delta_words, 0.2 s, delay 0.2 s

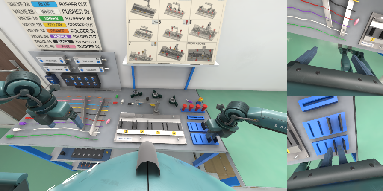R 346 512 230, 0 100 0, 100 0 -3, 18. L -317 377 213, 0 100 0, 100 0 -3, 110. Base. Head 2 44. Camera 564, 0 70 72, 100 0 0

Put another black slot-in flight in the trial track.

R down 14 tipaway 0 L right 0 tipaway 0
